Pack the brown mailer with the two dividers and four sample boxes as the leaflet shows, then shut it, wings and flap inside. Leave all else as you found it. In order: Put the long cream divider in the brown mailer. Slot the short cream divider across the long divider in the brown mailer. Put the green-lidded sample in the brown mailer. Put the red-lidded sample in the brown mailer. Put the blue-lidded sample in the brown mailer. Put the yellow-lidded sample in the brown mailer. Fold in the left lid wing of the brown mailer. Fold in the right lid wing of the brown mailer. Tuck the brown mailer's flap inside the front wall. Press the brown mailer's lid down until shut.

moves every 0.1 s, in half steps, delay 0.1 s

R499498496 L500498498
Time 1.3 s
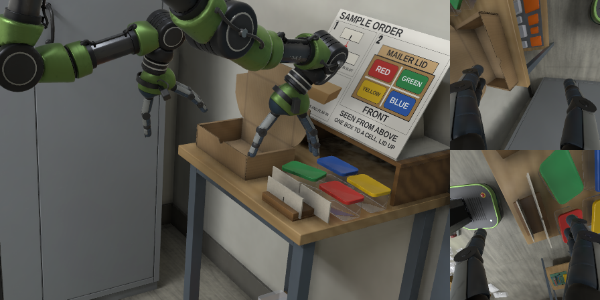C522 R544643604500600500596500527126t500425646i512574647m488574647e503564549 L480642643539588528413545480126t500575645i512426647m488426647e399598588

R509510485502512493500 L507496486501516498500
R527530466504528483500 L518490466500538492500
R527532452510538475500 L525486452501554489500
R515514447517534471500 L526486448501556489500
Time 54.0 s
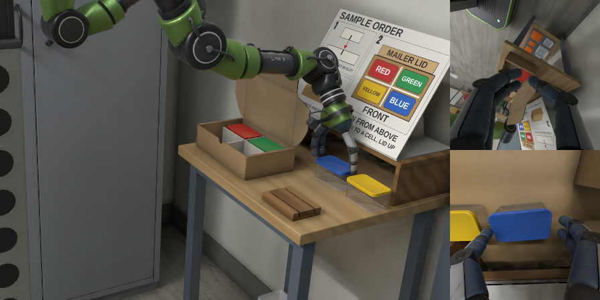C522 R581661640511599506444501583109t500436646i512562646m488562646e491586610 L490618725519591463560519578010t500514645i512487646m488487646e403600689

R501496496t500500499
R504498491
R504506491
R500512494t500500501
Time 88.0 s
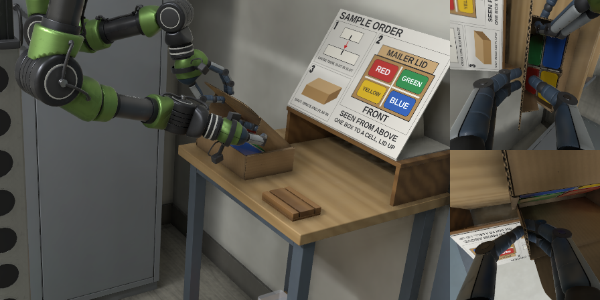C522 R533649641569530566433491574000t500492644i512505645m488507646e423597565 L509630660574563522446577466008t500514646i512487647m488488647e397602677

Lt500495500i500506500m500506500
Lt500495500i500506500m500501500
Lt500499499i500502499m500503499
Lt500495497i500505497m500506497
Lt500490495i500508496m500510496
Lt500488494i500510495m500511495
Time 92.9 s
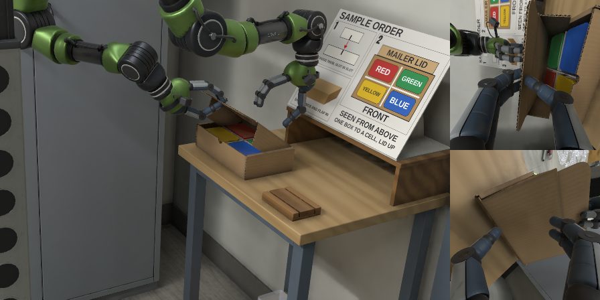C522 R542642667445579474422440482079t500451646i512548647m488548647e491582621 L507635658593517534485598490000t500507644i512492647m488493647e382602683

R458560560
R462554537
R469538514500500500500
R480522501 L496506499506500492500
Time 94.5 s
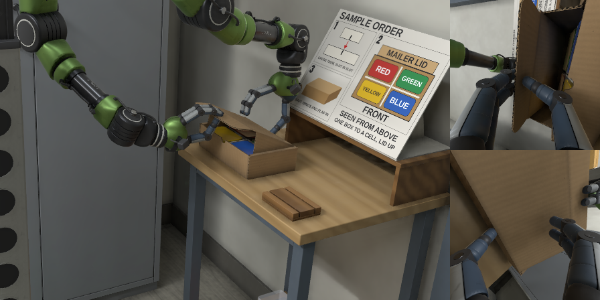C522 R534652678445576465425437479087t500444644i512548647m488548647e495571635 L506646658589465531530594518000t500504642i512489648m488491647e391602678

R487504491t500514502 L520516514497500505500t500498500m500515493
Rt500515502 L518514512497498505500
Rt500516502
Rt500517501
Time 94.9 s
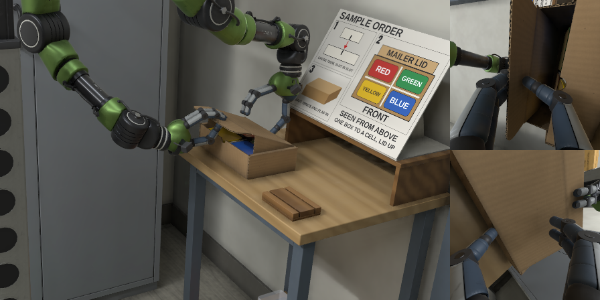C522 R535652678445576465426437479086t500445645i512548647m488548647e495571635 L508649659589467531528594518000t500504643i512489648m488491647e393602677

Rt500518501 Li500520490
Rt500519501
Rt500520501
Rt500521501 L510500506
Rt500522500 L515500511t500493497i500514495m500513495
Rt500523500 L522500515
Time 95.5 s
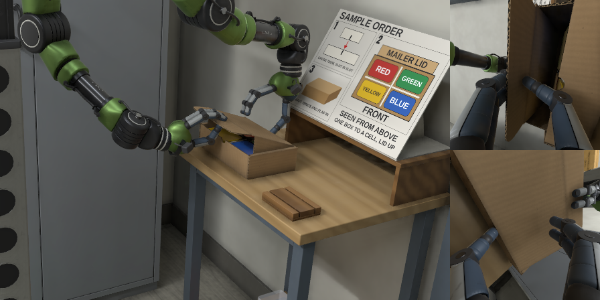C522 R535652678445576465425437479084t500446645i512548647m488548647e495571635 L509649660589468531528594517000t500504642i512489648m488491647e393602677

Rt500523500 L522500515
Rt500522500 Lt500496499i500517493m500515493
Rt500521499 Li500516494m500514494
Rt500522499
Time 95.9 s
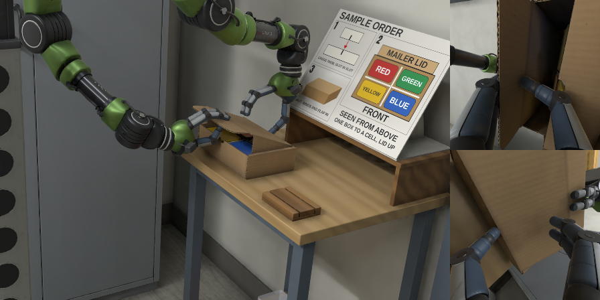C522 R535653678445576465426437479082t500449645i512548647m488548647e495571635 L511649661589468532528595517000t500501640i512487648m488490648e394602676

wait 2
Rt500523499 L505502503496500507500t500498500i500509497m500508497
L502504501491500513500t500499500i500501500m500501500
Rt500523499 L500506500485498522500t500502500i500499500m500499500
L500504498480496528500t500504500i500499499m500499499
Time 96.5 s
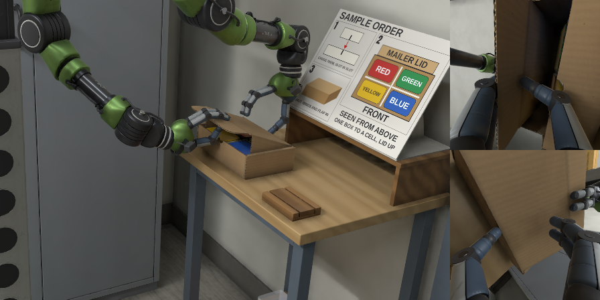C522 R534653677445576465426436479077t500453646i512548647m488548647e495571635 L510650661591473533523596515000t500500640i512485649m488486649e393602677

R488500493499502502500 L499504496476494535500t500505500i500498499m500499499
R490500492500502500500t500511499 L499506496474494537500t500508502i500497499m500496499
R490502492501500498500t500505500 L501506496473492540500t500513505i500498499m500497499
R492502492503500495500t500499500 L501504496473492542500t500515506i500500499m500499499
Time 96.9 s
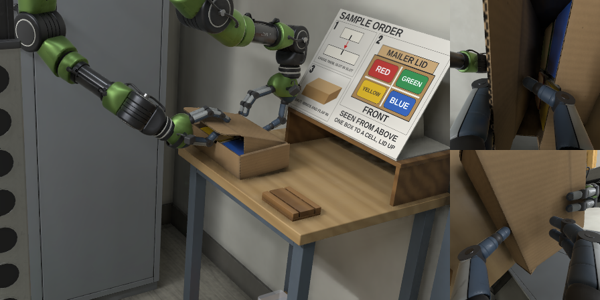C522 R533653677444575465426436480064t500467645i512548647m488548647e494572634 L510652661592496538504600503006t500506641i512483648m488484648e389602679

R493500496505500495500t500495500 L501502496472490544500t500514505i500502499m500500499
R493502496504500493500t500493500 L501502496471490549500t500506502i500503499m500502499
R495500497506500490500t500489500 L501500496470488551500t500499500i500504499
R495502495504500491500t500489500 L501500496473490548500t500496499m500503498
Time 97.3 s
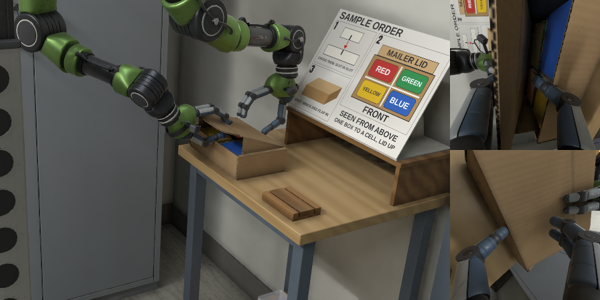C522 R533654676447578467424439478069t500462645i512548647m488548647e491577631 L510653661587525542479597487021t500520646i512482647m488482647e390602679

R497500497t500491500 L501498496480492534500i500505498m500504498
R498500499501500498500 Lm500504499
L500500498496498507500
Li500504499m500504500
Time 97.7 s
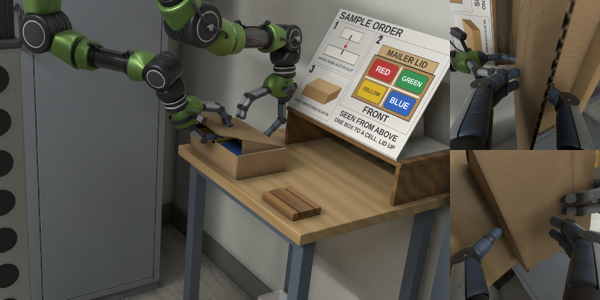C522 R532654676450580468422442477079t500451645i512548647m488548647e488580629 L510653661579545541462589476015t500517645i512484646m488484646e394602677

hold
hold
R496498499499502502500 L495494495t500502500i500500499m500500499
R494498500497502505500 L488490493m500499500
R490496501496502507500 L477484489501504496500i500499499
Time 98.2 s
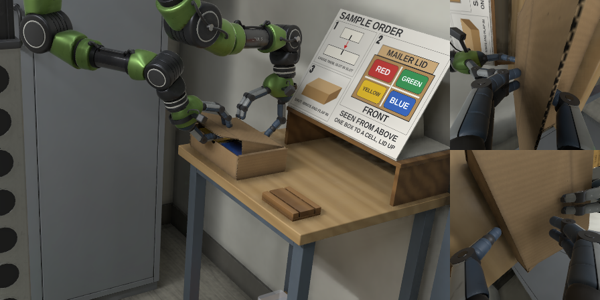C522 R532654676449580468422442478080t500451645i512548647m488548647e488580629 L510653660579546541461589475015t500517645i512485646m488485646e394602677

R488494501496502509500 L468482488502508491500i500498500m500498500
R486494502496504509500 L461482485505512486500i500498501
R488494501496504507500 L457484484506514484500m500499500
L455484485506516482500
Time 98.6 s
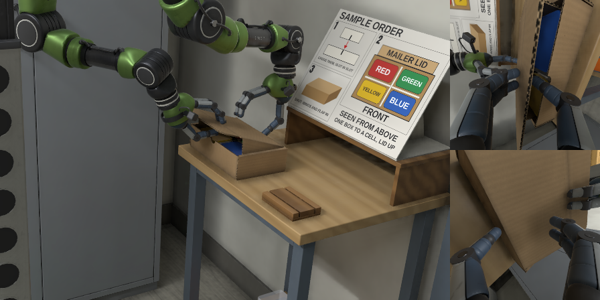C522 R530653677445577467425437480080t500451645i512548647m488548647e490578631 L505650658583541538465591478018t500518645i512483646m488483646e390602679

R496498499 L455486487505516480500
L460488488504514483500
L466490490504512484500
R498498499 L477492491
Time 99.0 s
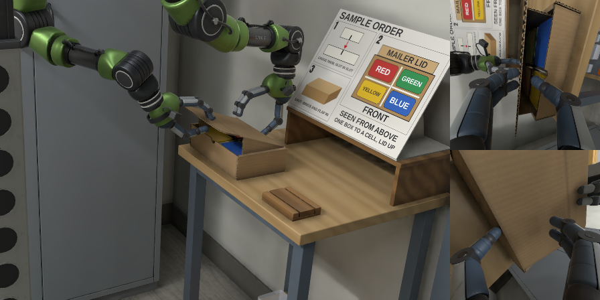C522 R530653677444575467425436482080t500451645i512548647m488548647e490577631 L498648656589532532472595483019t500518645i512483647m488482646e381601684

hold
hold
L498498499
hold
hold
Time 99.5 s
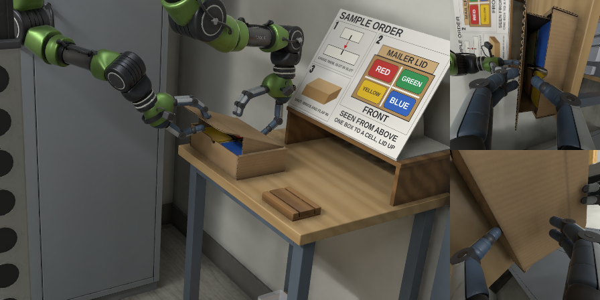C522 R530653677444576467425436482080t500451645i512548647m488548647e490577631 L497647655591529530475596485019t500518645i512482647m488482646e378601686

Lt500495500i500505500m500505500
hold
Lt500495500i500501500m500501500
Lt500495500m500499500
Lt500495500m500498500
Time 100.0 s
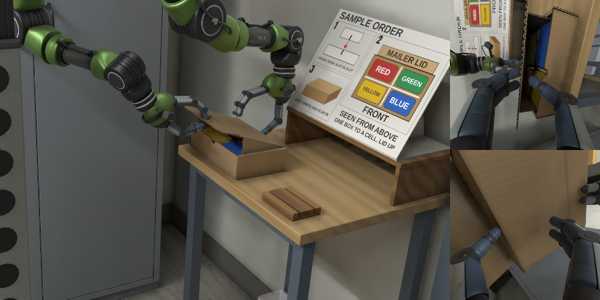C522 R530653677444576467425436482080t500451645i512548647m488548647e490577631 L496647655591529530475596485012t500514645i512485647m488485647e378601686

Lt500495500
Lt500495500
Lt500498499i500503499m500503499
Lt500492496i500509497m500509497
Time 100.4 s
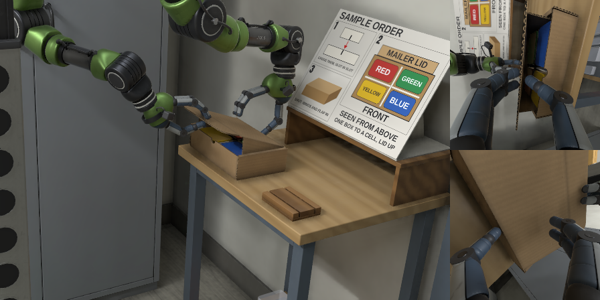C522 R530653677444576467425436482080t500451645i512548647m488548647e490577631 L496647655591529530475596485007t500508646i512484647m488483647e378601686

Lt500486492i500515495m500514495
Lt500483490i500517493m500517493
Lm500514494
hold
Lt500486492
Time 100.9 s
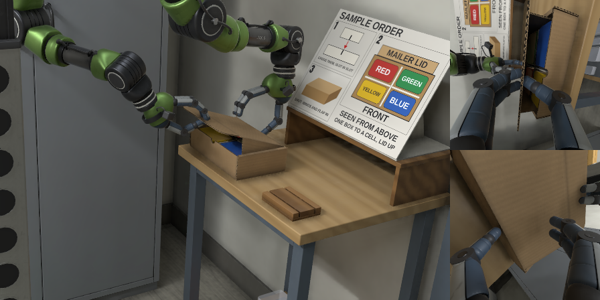C522 R530653677444575467425436482080t500451645i512548647m488548647e490577631 L497647655591529530475596485000t500503643i512488646m488488645e378601686

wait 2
R498498499498500500500 L500506500509500485500
L500510500517500471500
R497498497499500502500 L500516500525500461500
L500518500526500456500
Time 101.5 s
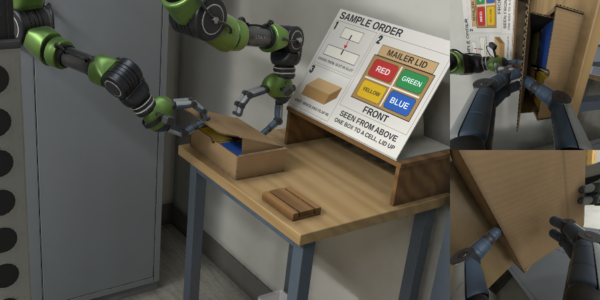C522 R530653677443575466425436482080t500450645i512548647m488548647e491576632 L497648656593518532484598490000t500503642i512488646m488488645e378601687

L500522500526502456500
R495500497 L502524500527502458500
Rt500502500 L504526499525502461500
R495500497499500502500 L506524500523500461500t500488494i500516494
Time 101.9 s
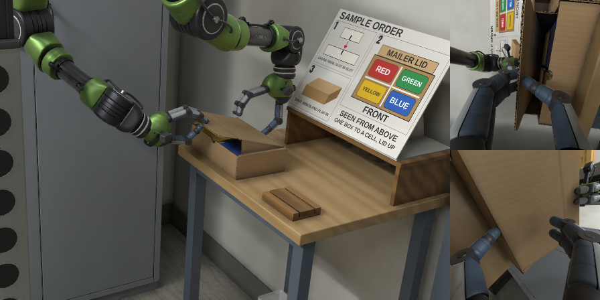C522 R530653676443575466426435482082t500449645i512548647m488548647e491576632 L497651656594491533508600505000t500502642i512487646m488488645e381601686

L509520502520500466500
R495500495t500504501 L511514503516502473500
Rt500505501 L514510505510502483500t500489495i500518492m500514494
R493500496499500502500t500506501 L514506507506500490500
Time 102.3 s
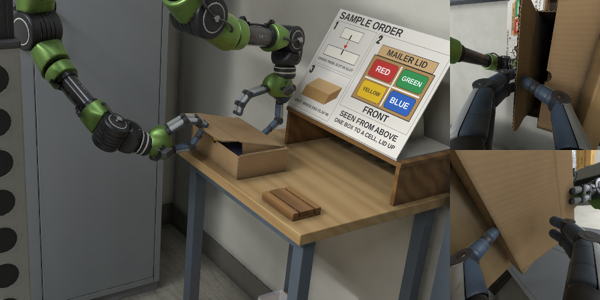C522 R530653677443575466426435482084t500447645i512548647m488548647e491576632 L498653656591470530526595515000t500501641i512486647m488488645e387602680

Rt500508501 L512502505503500495500
Rt500509501
R490504494t500511501 Lt500492496i500520491m500516494
Rt500512501
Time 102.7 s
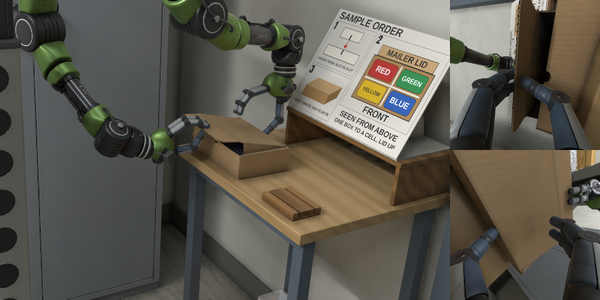C522 R530652677443575466426435482085t500446645i512548647m488548647e491576632 L499654656590467529529594517000t500500641i512486647m488487645e390602678

Rt500513501
Rt500513501
R490502492497500505500t500514501 L507496504501498498500t500486492i500526487m500521490
Rt500515501 L507492504504498493500t500484491i500527486m500523489
R490502494496500507500 L510486506509498487500
R490502494494502510500t500516500 L512480507512500482500i500528486
R490502494494502510500t500517500 L512476507512500481500
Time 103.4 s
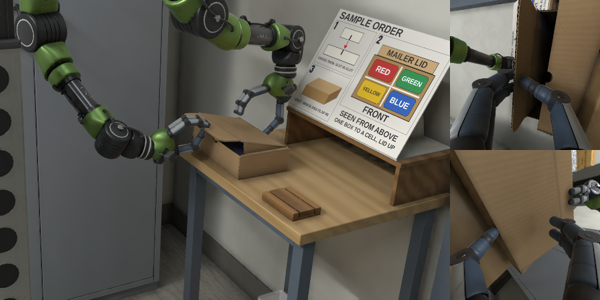C522 R530653677443575465426435482084t500447645i512548647m488548647e492575633 L499653657589463529532593519000t500500641i512486646m488488646e391602678

R490500494494502510500 L514472507512500481500
Rt500517500 L514470507510500483500
R490500492494500508500 L517470508511500485500t500485492i500529485m500524488
R490500492496500507500t500517500 L517470510509498485500
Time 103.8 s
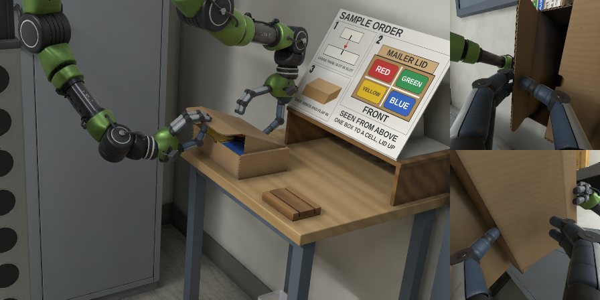C522 R531653677440572464428432483082t500449645i512548647m488548647e494571635 L500649657584453526541588524000t500500641i512485647m488487646e394602676

R490498494496500507500 L517472510507498488500
L517478510
Rt500516500 L515486509503500495500
hold
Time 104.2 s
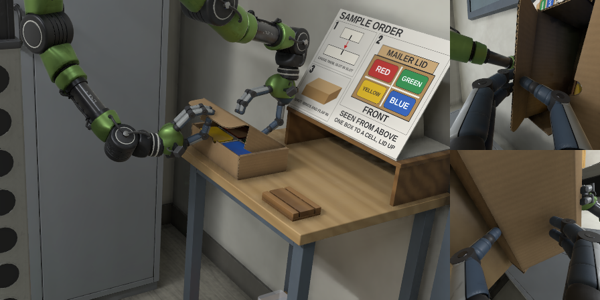C522 R531653677439570463430431484080t500451645i512548647m488548647e497568637 L502645658581446524547584528000t500499641i512485647m488487646e395602675

L507498504t500486493i500529484
hold
hold
Rt500515500
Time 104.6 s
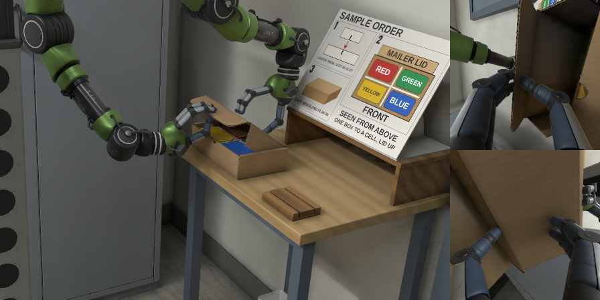C522 R531653677439570463430430484080t500451645i512548647m488548647e497568637 L503644659580445523548583528000t500499641i512485647m488487646e396602675

hold
L505500503t500488494
R490500492498502500500 L505506503496498507500t500491496i500527486m500522489
R488500493500502498500 L505512503491498515500t500492496i500526486m500521489
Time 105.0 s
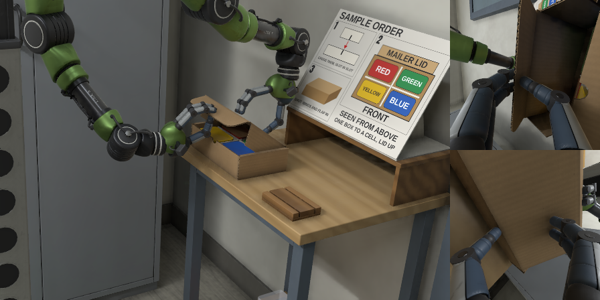C522 R531653677439570463430430484080t500451645i512548647m488548647e497568637 L503644659580445523548583528000t500499641i512486647m488487646e396602675

R487500491501500498500 L505516505488500519500t500493497i500525487m500520490
R485500491501500498500 L505516505487500522500t500493497i500523488m500519491
R485500491501500498500 L508514506487500522500i500522489
Rt500514500 L509512504487500522500i500520490m500518492
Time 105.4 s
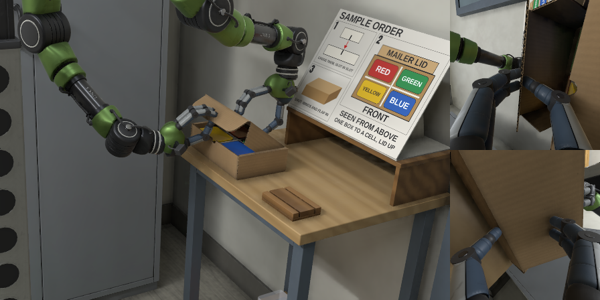C522 R530653677441572465428433483079t500452646i512548647m488548647e494572635 L504647659585455527540589523000t500502643i512488645m488488646e393602677

R488500493 L510512506487500522500i500518491m500517492
R490500492500500500500t500513500 L512510505487500522500t500489494i500517492m500516493
L512510505487500524500
R488502493500500498500 L512508505487500522500t500486493i500515493
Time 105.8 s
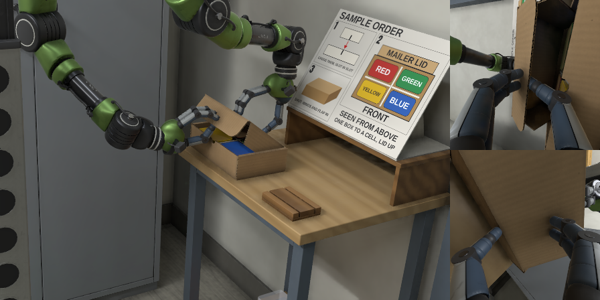C522 R530653677442573465427434482078t500452646i512548647m488548646e493574633 L505648660589467530529594518001t500506645i512489645m488487645e390602679

Rt500513500 L510508506490500517500t500481489i500513495m500516495
hold
Rt500513500
Rt500513499 L512506505
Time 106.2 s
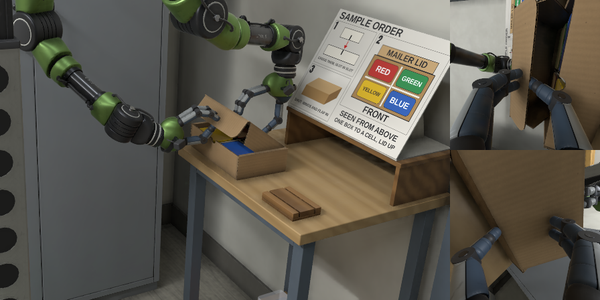C522 R530653677443575466426435482079t500451646i512548647m488547646e492575632 L505649660591473531523596514002t500506645i512488645m488485645e388602680

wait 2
Rm500502501
Rt500514500 L510504506495502505500t500482489
L505506503t500485491i500512496m500515496
Rm500503501 L498506499494502508500t500495496i500506499m500509499
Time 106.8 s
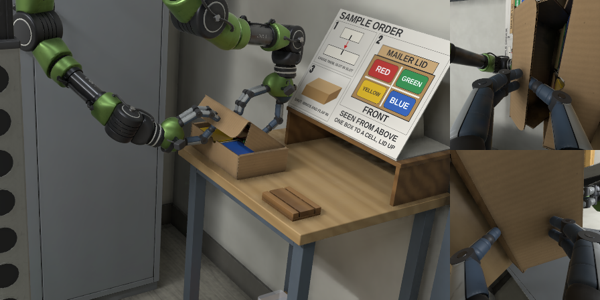C522 R530653677443574466426435482080t500450645i512548647m488547646e492575633 L505649660591473531523596514002t500506645i512488645m488485645e388602680

L495508497489498515500t500507500i500499501m500502501
Rm500503500 L495510497486496524500t500510500i500497501m500500501
R488502493500502500500t500514500 L497510497481496530500t500510501i500497501
R488502493500502498500 L498508499478496535500t500507501m500504500
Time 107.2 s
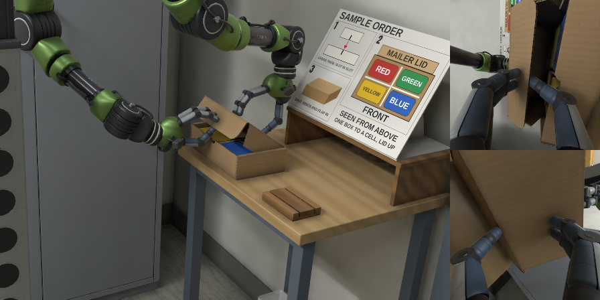C522 R530653676443574466426435482079t500453645i512548647m488550647e491576632 L504651660593482533516598510013t500513645i512485646m488481647e386602681

R488500493501500498500t500511500m500499500 L500506498474494537500t500502500
R488502493501500496500m500498500 L502506500473492542500m500509499
R490502492503500495500t500510500m500497500 L506506500473490546500t500498499i500502499m500507498
R490502494504500493500 L508506500472488551500t500493498i500506498m500510497
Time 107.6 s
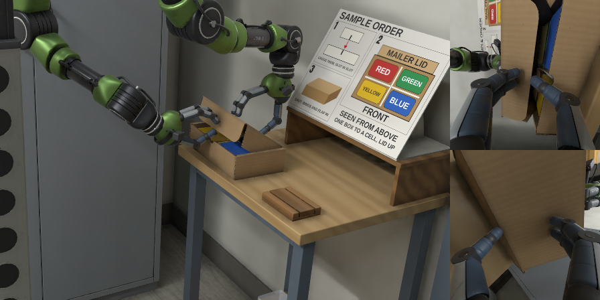C522 R529653676445576467425437481078t500453645i512548647m488550647e489578630 L503652660592505538495600497018t500517645i512484647m488479648e384602682

R490502494504500493500t500509500 L508502500470490553500t500489496i500509497m500511496
R490502494504500493500t500508500 L508500498472490552500t500488495i500509497m500509497
R490502494504500493500t500507500 L505498497478492543500t500505502i500496501m500497502
Rt500505500m500498500 L505496497486496526500i500493503m500492505
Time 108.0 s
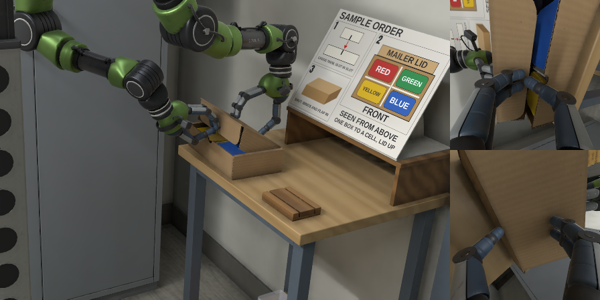C522 R529654676448580469422441479076t500456646i512548647m488549647e486582627 L504654660584537540468593481000t500506641i512493644m488493643e386602681

Rt500504500 Li500490503m500490505
Rt500503500m500497500 L504496499i500491503m500490504
Rt500502500 L504496499498500500500m500490504
Rt500501500 Li500492502m500489503
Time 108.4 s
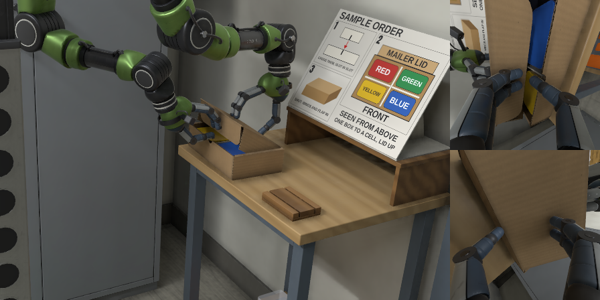C522 R528654676449581470421442479076t500455646i512548647m488549646e485583626 L504654659580545540461589477011t500516645i512487646m488489646e389602679

Rt500501500 Li500493502m500489503
Rt500501500
Rt500499500i500501500m500497501 Lm500490503
Li500495502
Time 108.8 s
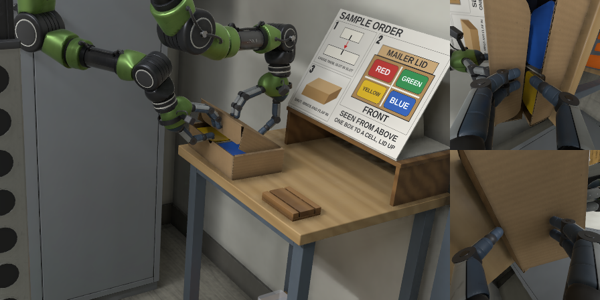C522 R528653676449581470421442479076t500454646i512547647m488548646e485583626 L504654659580546539461589477014t500516645i512484646m488486647e389602679

Rt500499500
R493506496502500493500t500499500 L500498498500500500500i500496502m500491502
R490508494507500486500t500499500 L497504497499500502500
R488512493511500479500t500498500 L493512496497500505500i500497501
